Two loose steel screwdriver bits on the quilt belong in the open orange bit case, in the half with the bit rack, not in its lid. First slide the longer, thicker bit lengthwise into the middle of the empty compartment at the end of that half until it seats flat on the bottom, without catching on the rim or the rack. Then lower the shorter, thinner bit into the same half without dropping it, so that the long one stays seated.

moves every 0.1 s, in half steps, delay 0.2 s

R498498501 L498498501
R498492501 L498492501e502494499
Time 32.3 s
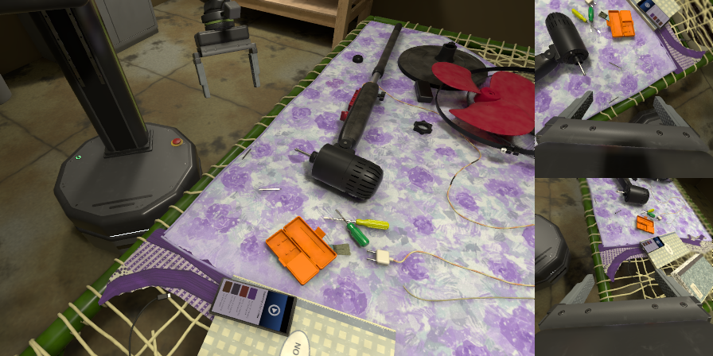C549 R403604295568566532566465434110e336573344 L481603399515589457409495459110e508516474

R498478501e502478499 L500478503e500478497
R497462502e502464499 L500462503e503460495
R497454502e502456499 L500450503e507434479
R498450501e500454497 L500448503e511420469
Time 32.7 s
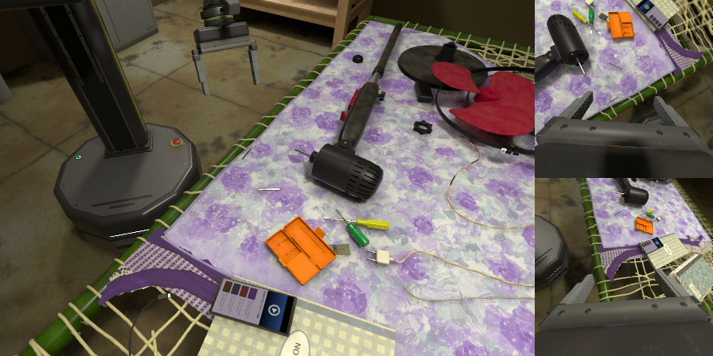C549 R403599295568566533566465434110e336568344 L481599399515589457409495459110e508511474

R498452501e502456496 L498452501e509432475
R498464501e502458499 L498462501e496478514
R498480501e502468499 L500476503e487518541
R498492504 Le490520526
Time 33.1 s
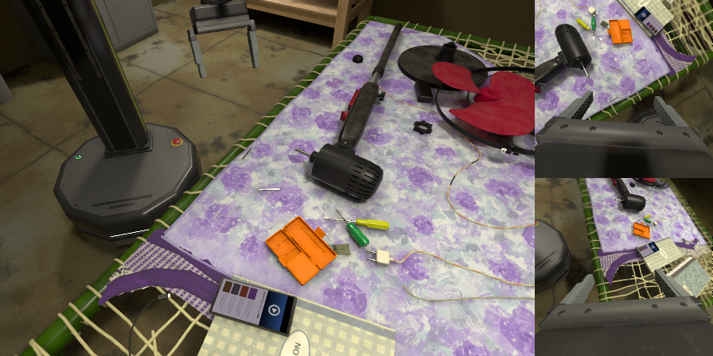C549 R403590295568566533566465434110e336559344 L481589399515589457409495459110e509498471

hold
hold
hold
L498498501499500498493
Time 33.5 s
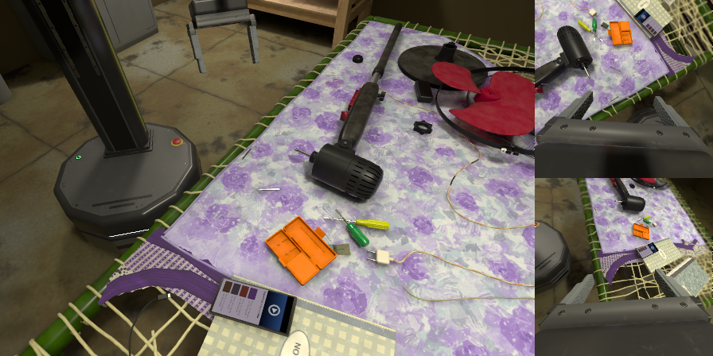C549 R403589295568566533566465434110e336557344 L481588399515589457409495459110e508501475

L510498497498496497500
L526500487493490495486
L551502475487482490500
L574504467480472485493
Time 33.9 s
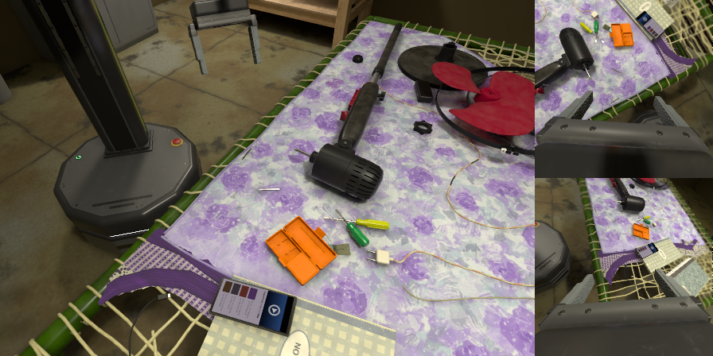C549 R403589295568566533566465434110e336557344 L484588398518588456410496456096e507504477

R498498501 L590508465478464482500
L597514464476458483493
L592524468479452486500
L584534474481450489493
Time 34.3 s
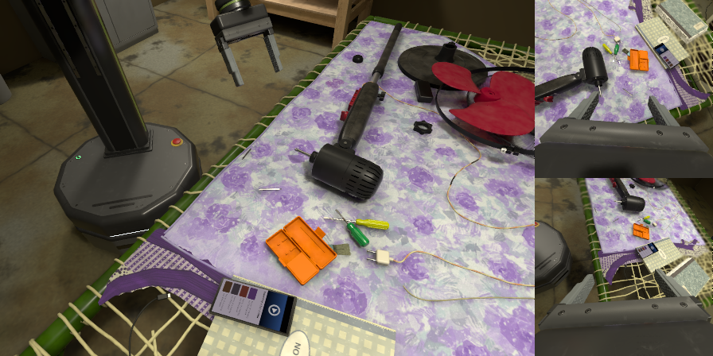C549 R403589295568566533566465434110e336557344 L503591390540577450424497435082e501524483

L567550478483448495500
L549566479486448498493
L524580476491450505500
L500588472496454508496
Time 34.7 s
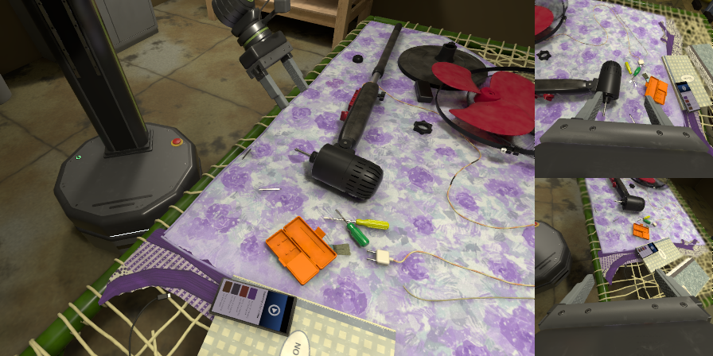C549 R403589295568566533566465434110e336557344 L519602384560570462455490411068e487555478

L478590466500460510500
L463588466503466513500
L451584467504472512500
L444580468506478511500
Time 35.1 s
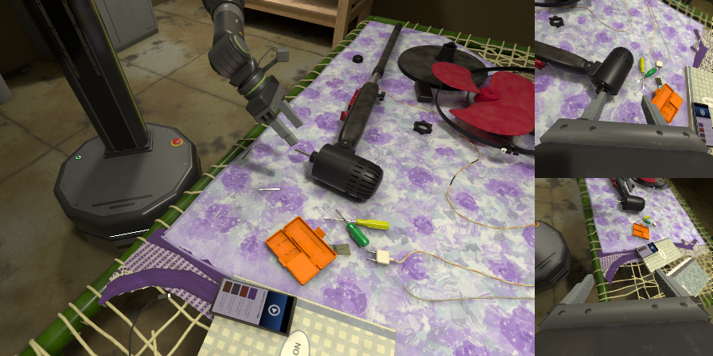C549 R403589295568566533566465434110e336557344 L516622377564575481485487402064e468578459

L442574472510484510500
L447568481511486507500
L458560492510490503500
L473550501510494500500
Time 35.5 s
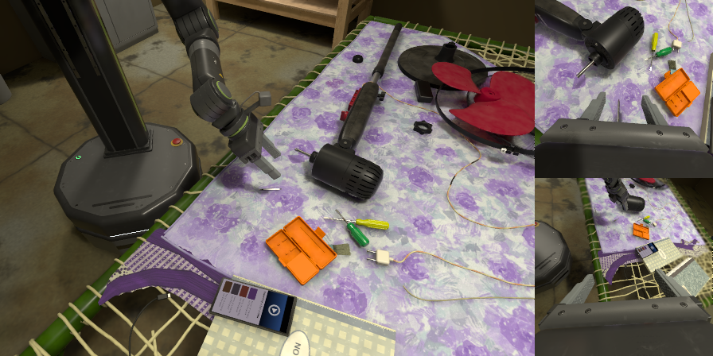C549 R403589295568566533566465434110e336558345 L504640371560580495500494400064e453587444

L485534507507496499500
L493518508504498499500
L498506504
L498500501
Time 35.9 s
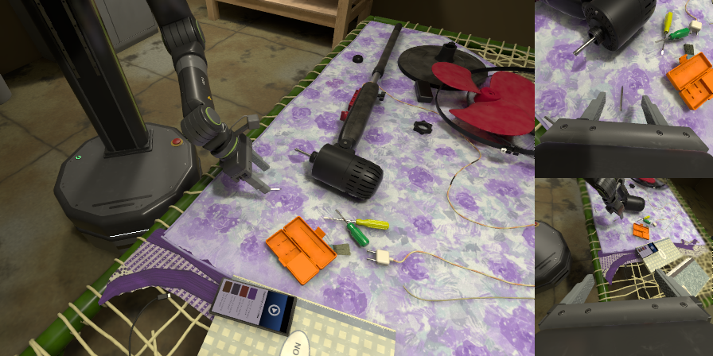C549 R403589295568566533566465434110e336558345 L500648371560580502504500400064e448589439

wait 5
L500496503
hold
hold
hold
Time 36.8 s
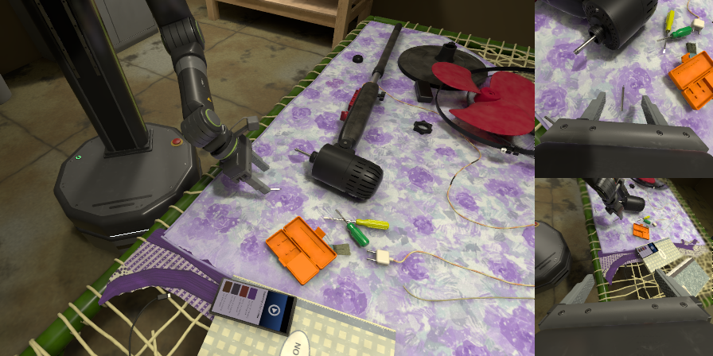C549 R403589295568566533566465434110e336558345 L500648372560580502504500400064e448589440

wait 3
L504514502500500500475
L510530503500502500460
L511532501500502500460
L510526503500500500460
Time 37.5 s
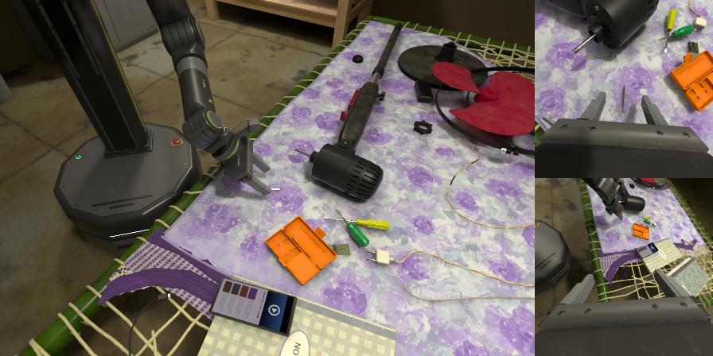C549 R403589295568566533566465434110e336558344 L501652372560580502503500400064e448589439

L505520503500500500465
L503514500
L500506500
hold
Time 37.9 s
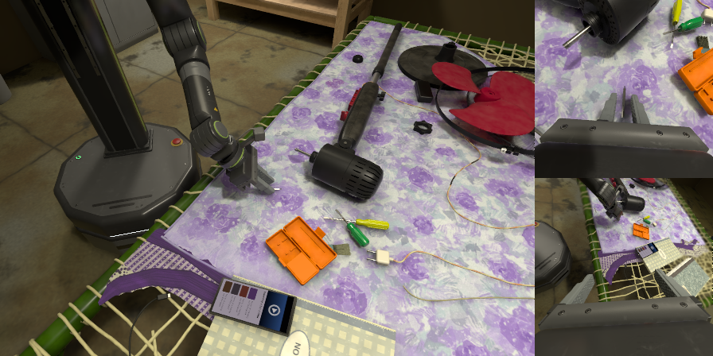C549 R403589295568566533566465434110e336558345 L503657372560580502503500400024e449588437

hold
L498498501500500500482
hold
hold
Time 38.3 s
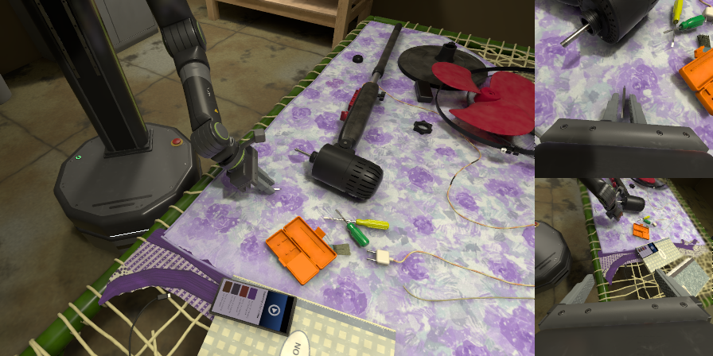C549 R403589295568566533566465434110e336558345 L503657372560580502503500400004e449588437

hold
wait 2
L499478496500504500500
L502458486501510502500
L504444469504522505500
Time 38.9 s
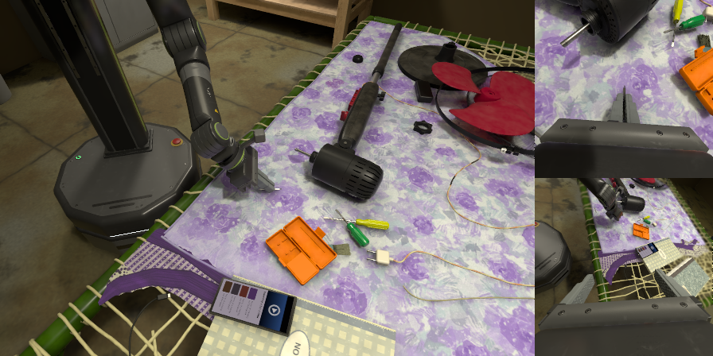C549 R403589295568566533566465434110e336558345 L503656371560580501501500400003e449588437

L506440452506534508500
L505456442507542509500
L507478438510548510500
L507492438510550510500
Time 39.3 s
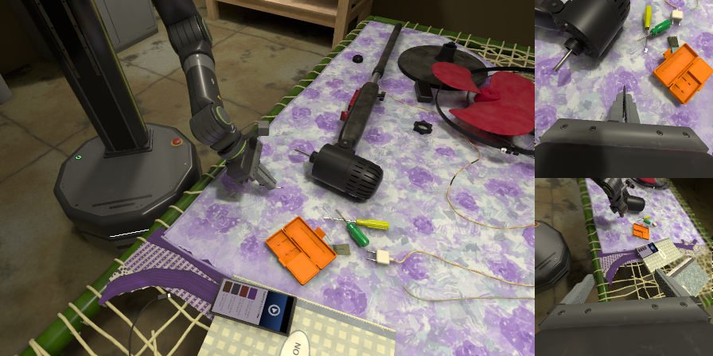C549 R403589295568566533566465434110e336558344 L504645362555583491477504403003e455587436

L506496437509550511500
L504498438507550512500
L506500439509548511500
L506508439506542508500
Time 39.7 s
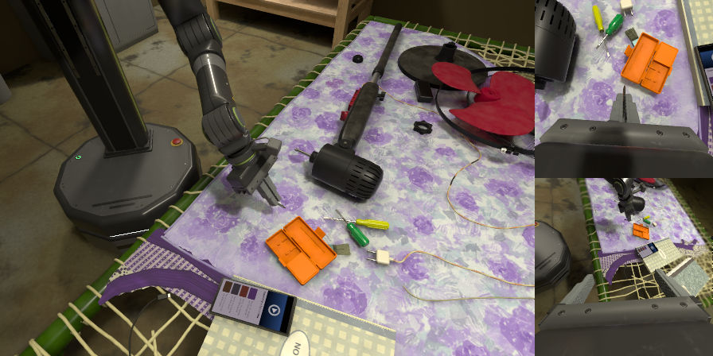C549 R403589295568566533566465434110e336558345 L506644347541588479442508419003e462584429

L504516441505532506500
L504518451504520505500
L502516460502512503500
L499508480
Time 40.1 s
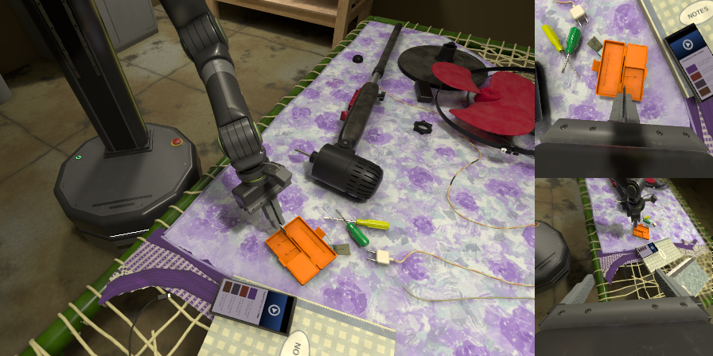C549 R403589295568566533566465434110e336558345 L507648334531592474423507436003e466580416

L499500496500502500500
hold
hold
hold
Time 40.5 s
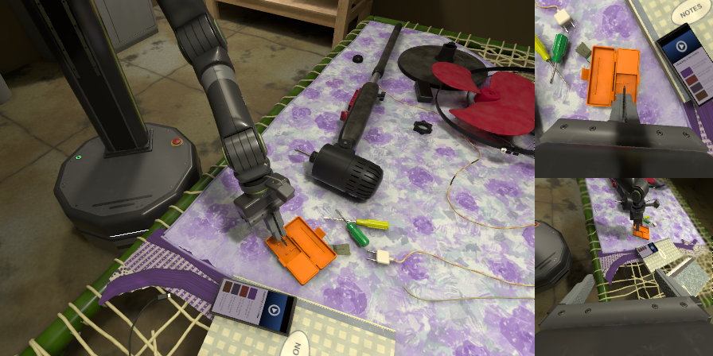C549 R403589295568566533566465434110e336558345 L507649332529592474421507438003e466579412

L503506495499500498500
L507514489
L507514489496500498500
L508510491495500497500
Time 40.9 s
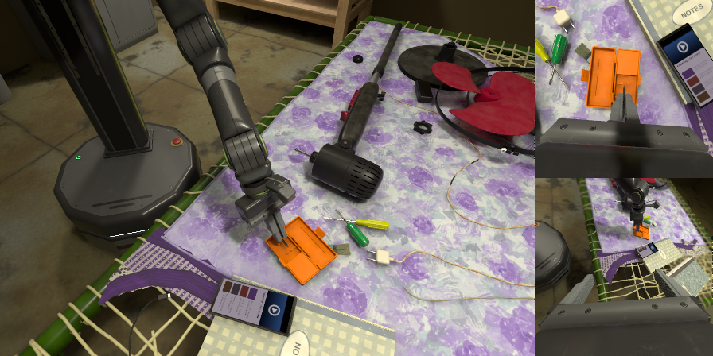C549 R403589295568566533566465434110e336558345 L508651330530592473422507438003e466578410

L508506491493500495500
L507502492492500493500
L503504498491502492500
L500504500487502490500
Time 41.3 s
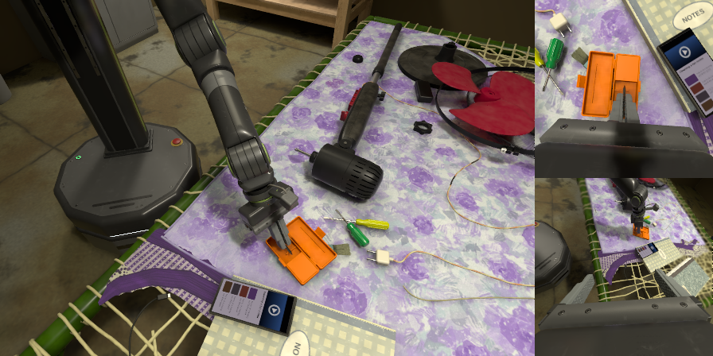C549 R403589295568566533566465434110e336558345 L510653328533589469422507438003e465578408

L498502501487500490500
L498500501490500490500
hold
L498498501496500498500
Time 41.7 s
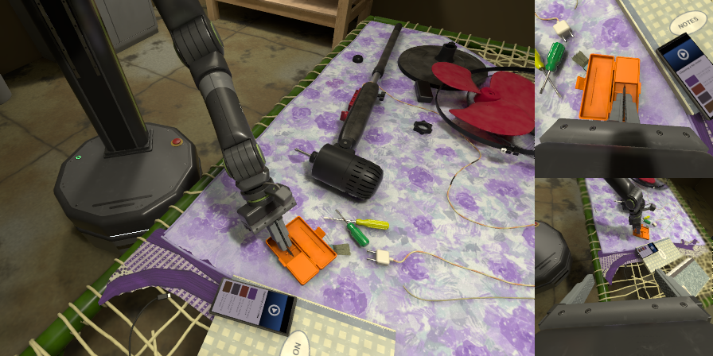C549 R403589295568566533566465434110e336558345 L510655328538584461422507438003e463580412

hold
hold
hold
L498496501500500500510
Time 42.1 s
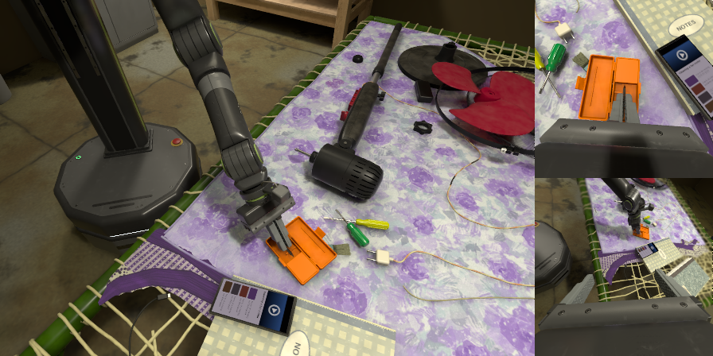C549 R403589295568566533566465434110e336558345 L510655328539583460422507438003e463580413

L498496501500500500507
hold
hold
hold
L498498501
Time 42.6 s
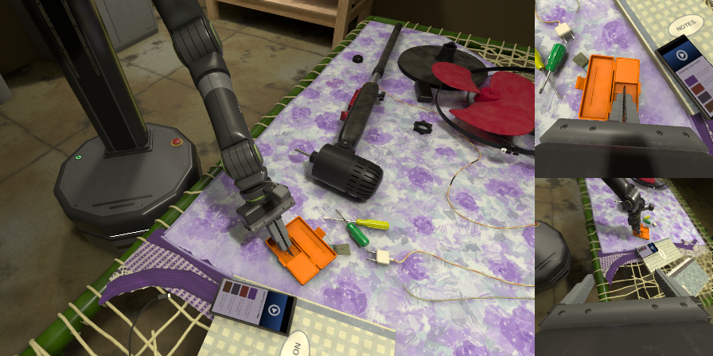C549 R403589295568566533566465434110e336558345 L510655328539583460422507438010e463580413

hold
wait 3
L497480500
L496462501500500500510
L493452508500496500500
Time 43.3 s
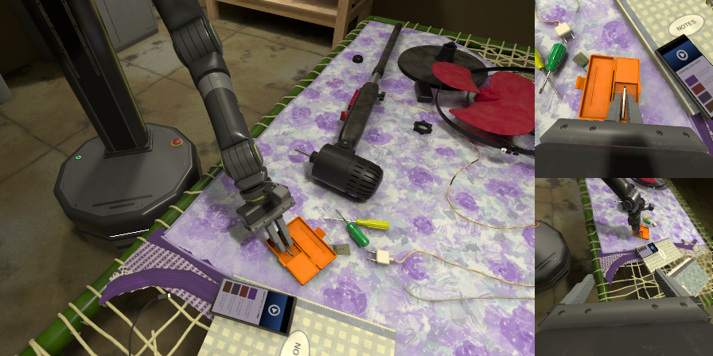C549 R403589295568566533566465434110e336558345 L510654328539583460422507438010e463581413

L490450516500490500512
L486468534499474498500
L483486552499460498514
L479496560499452498500
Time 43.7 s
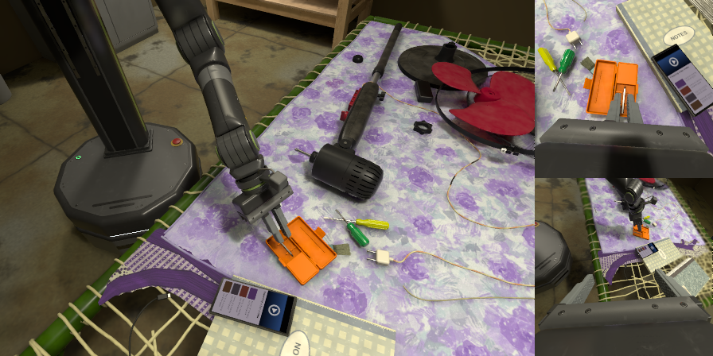C549 R403589295568566533566465434110e336558345 L509645330541583462426507433013e462582420

L478496563499448498500
L475496565499448498500
L476496567499450498504
L476496567499450498500
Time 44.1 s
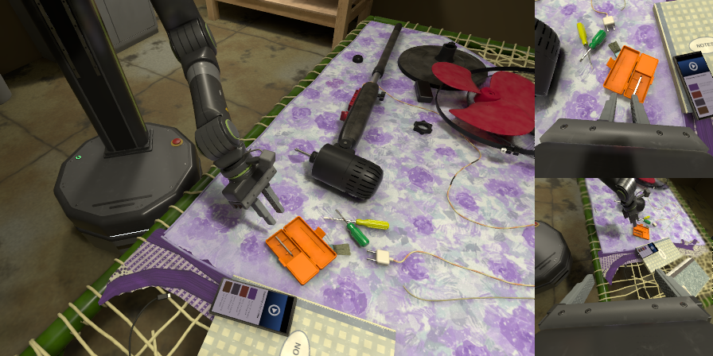C549 R403589295568566533566465434110e336558345 L504644344553582479455506411024e455586426

L475496565499448498500
L472498565499448498500
L472500565499450498500
L474504567499450498500
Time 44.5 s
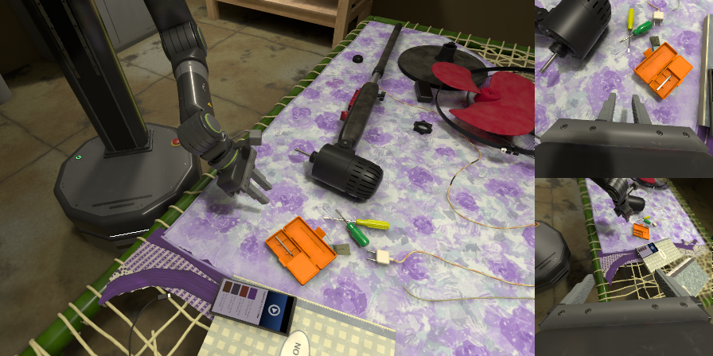C549 R403589295568566533566465434110e336558345 L499643359558581500493505400028e449588430

L476506567499448498500
L475508565497448500500
L472510565499450498500
L472510565499450498500
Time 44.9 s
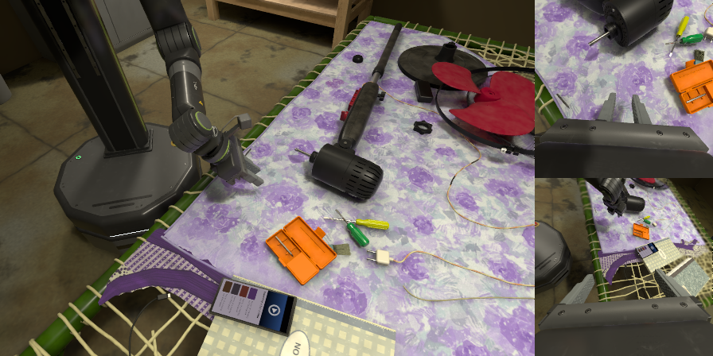C549 R403589295568566533566465434110e336558345 L494644373555581521532503405028e446589433

L472508565499448498500
L472508565499450498500
L473510562497452500500
L475508553497458500500
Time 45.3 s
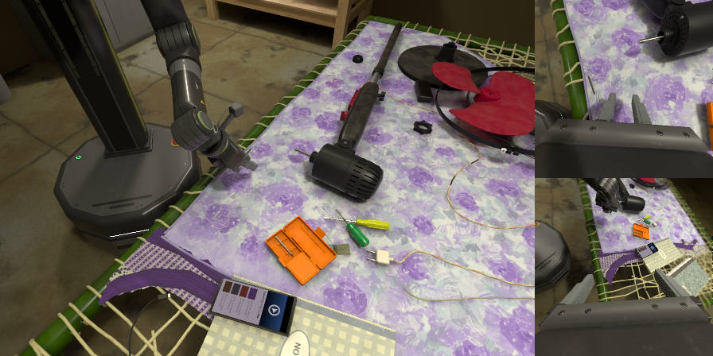C549 R403589295568566533566465434110e336558345 L488647388544581540566501425028e446589437

L479506545500464500500
L485504532500474500500
L491502520500482500500
L493500511
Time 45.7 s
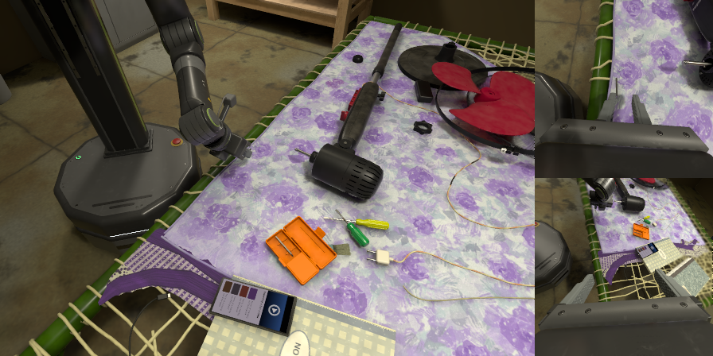C549 R403589295568566533566465434110e336557344 L483649399530581550585500448028e448589441

L498500504500498500500
hold
hold
hold
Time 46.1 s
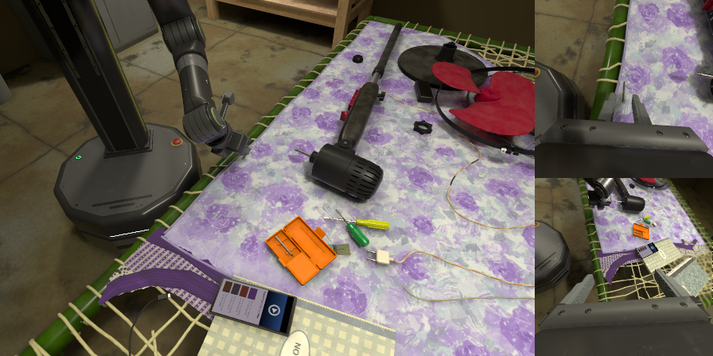C549 R403589295568566533566465434110e336557344 L482649401527581551588500453028e448588442

L501512507500498500497
L504528515500498500493
L506530513
L503526510500500500496
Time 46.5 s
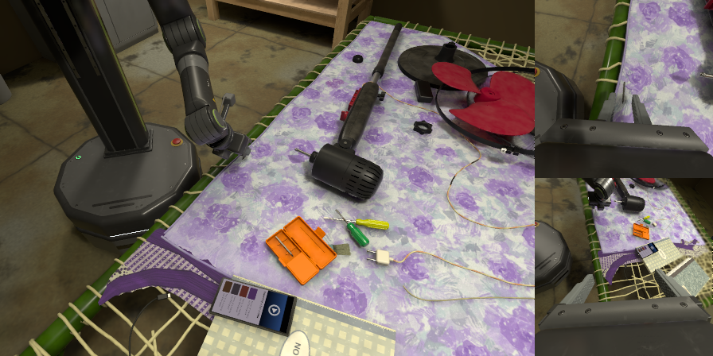C549 R403589295568566533566465434110e336557344 L483652402527581552589500454022e448588442

L502520506
L500514503
L498506501
hold
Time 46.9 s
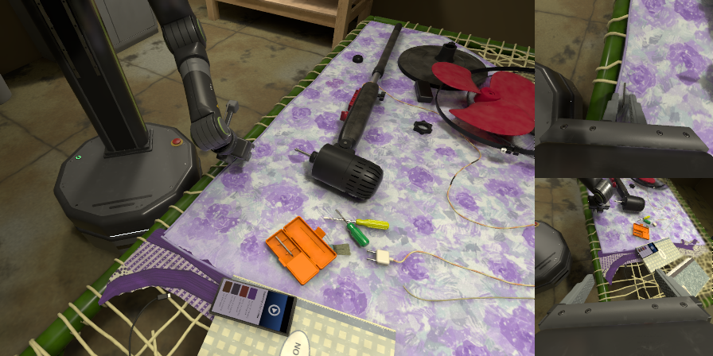C549 R403589295568566533566465434110e336557344 L484658404527581552589500454018e448588441

L498500501499500498482
hold
L501500502
hold
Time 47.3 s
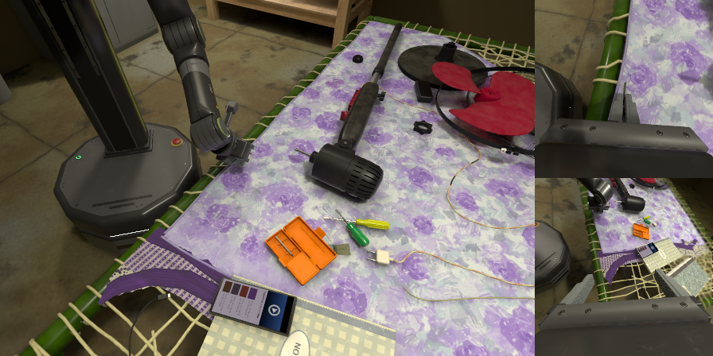C549 R403589295568566533566465434110e336557344 L484658404527581552589500454003e448589441

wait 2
L502484499498504501500
L503470495500510503500
L504462486501520504500
L508460478502534506500
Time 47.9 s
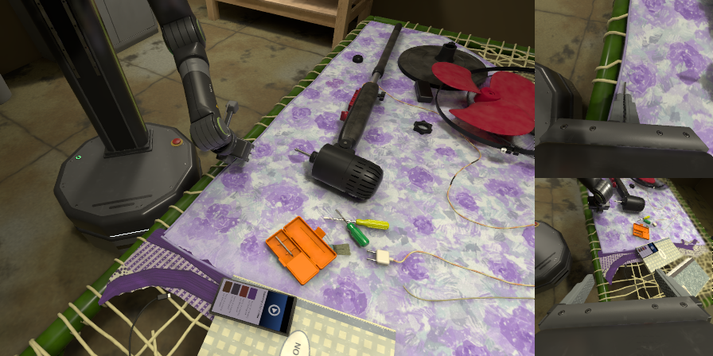C549 R403589295568566533566465434110e336557344 L484655403528582551588500452002e448588443

L509458470501544507500
L511460463502548509500
L517472451502550509500
L522486437502552509500
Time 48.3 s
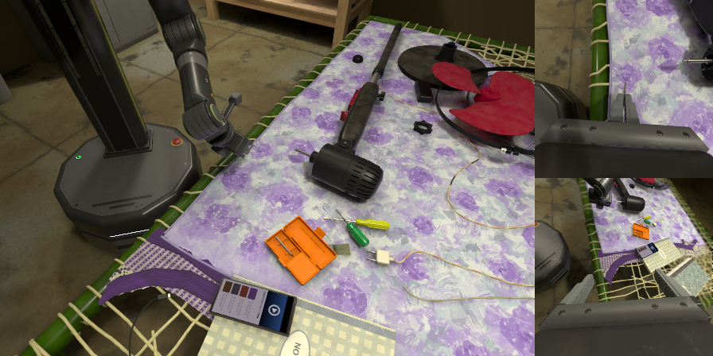C549 R403589295568566533566465434110e336557344 L486647397536583542571505430002e447588444

L523494429501552507500
L521498427499550508500
L521498427500550510500
L521498427500552510500
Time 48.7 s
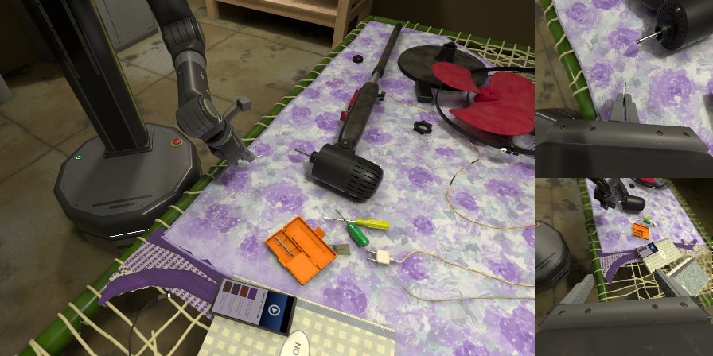C549 R403589295568566533566465434110e336557344 L491644383544585528538510408002e449588438

L522498424500552510500
L520498425500552510500
L519498427500552510500
L519498427499552508500
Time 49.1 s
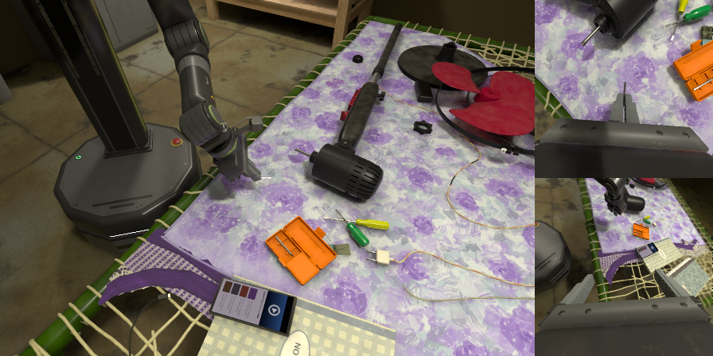C549 R403589295568566533566465434110e336558345 L496644366545589511498513401002e454587430

L519498427499550508500
L517498428500550510500
L517496428500552510500
L515498429500550510500
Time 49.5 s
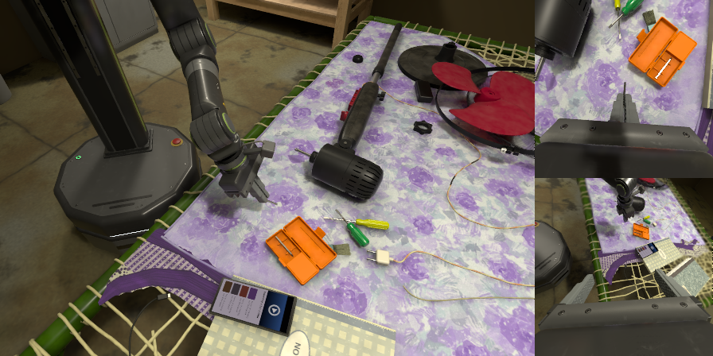C549 R403589295568566533566465434110e336558345 L500645349539592494459512409002e460584421

L516508434501544507500
L514514440499536506500
L511514456499526506500
L506510469500518503500
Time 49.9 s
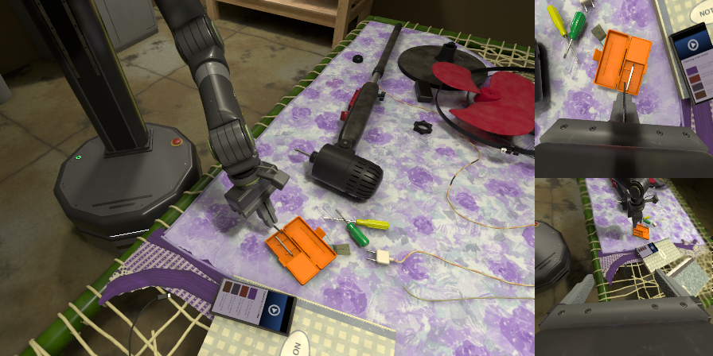C549 R403589295568566533566465434110e336558345 L504647334529594483429509430002e465579410

L503504485498510501500
hold
hold
hold
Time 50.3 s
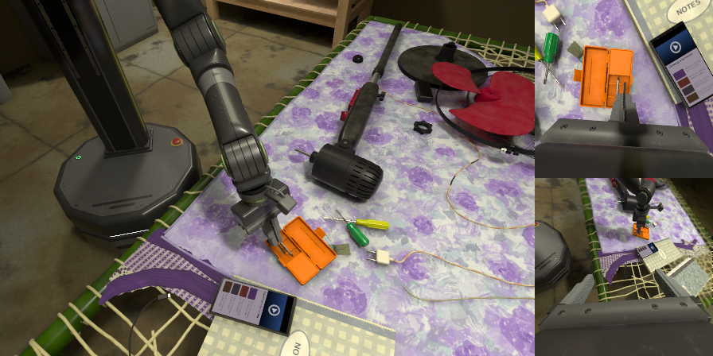C549 R403589295568566533566465434110e336558345 L505649328524595480421507439002e466576405

hold
hold
hold
L496498501
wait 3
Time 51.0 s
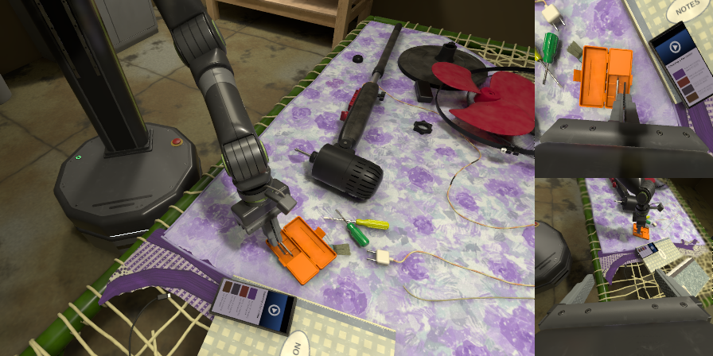C549 R403589295568566533566465434110e336558345 L505649328524595479421507438002e466576405

L500510500
L502520499
L500518497
L499510498
hold
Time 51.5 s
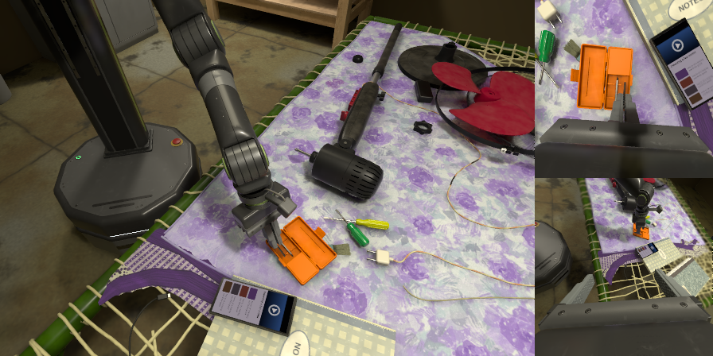C549 R403589295568566533566465434110e336558345 L505652327524595480421507438002e465576403

hold
hold
L500498503502500499510
L500498503502500499507
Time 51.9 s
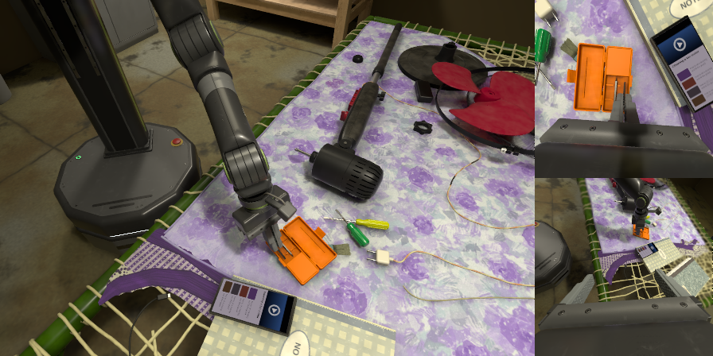C549 R403589295568566533566465434110e336558345 L505653327524595479421507438002e465575402

hold
hold
hold
hold
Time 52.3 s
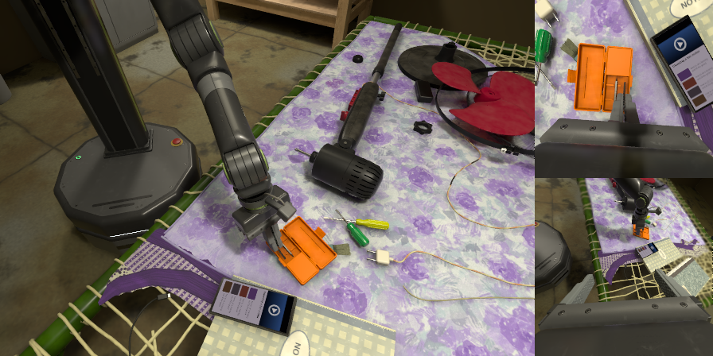C549 R403589295568566533566465434110e336558345 L505653327525595480421507439009e465575402

hold
hold
hold
L496480501496500498512
L495460504492500496540
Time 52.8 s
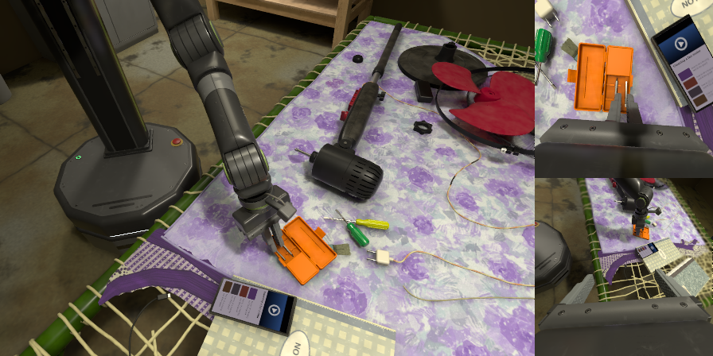C549 R403589295568566533566465434110e336558345 L505653327525595480421507439009e465575402

L491448512483502491540
L488440517473504485540
L485436520470502485540
L486438518470502485540
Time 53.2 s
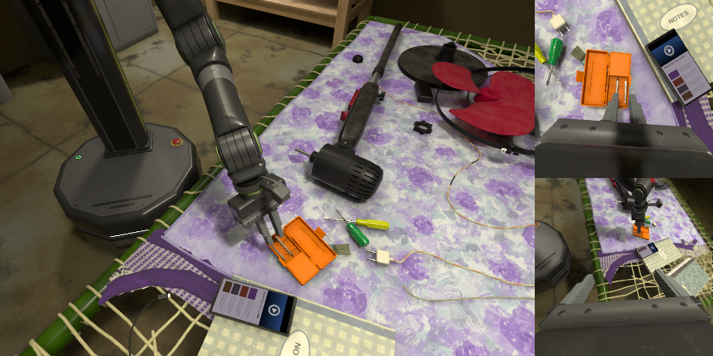C549 R403589295568566533566465434110e336558345 L504643329530590468421505439032e464581416

L488450514476504489540
L490464510483502491540
L494480505491500495535
hold
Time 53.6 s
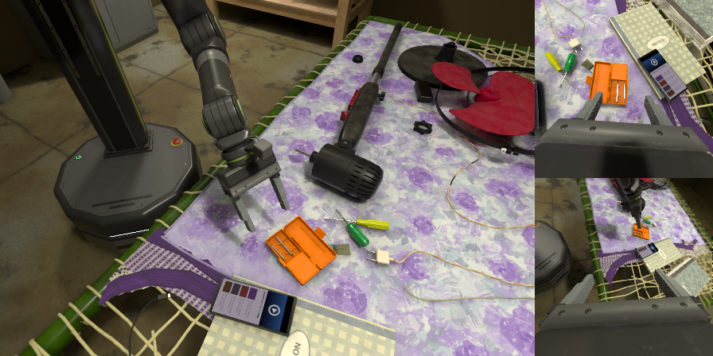C549 R403589295568566533566465434110e336558345 L501632333537579452420501440090e463584430

hold
hold
hold
hold
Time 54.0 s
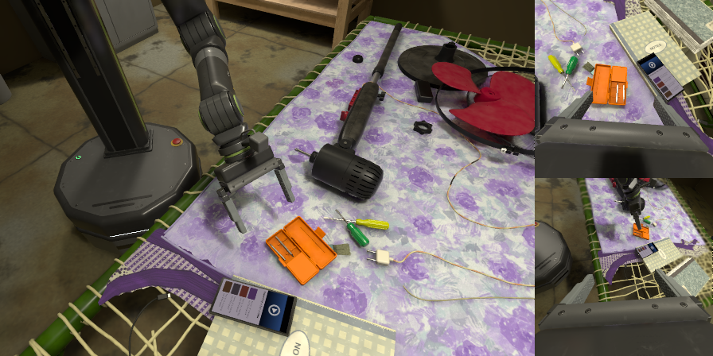C549 R403589295568566533566465434110e336558345 L501631333538579451420500440110e462584431

hold
hold
hold
hold
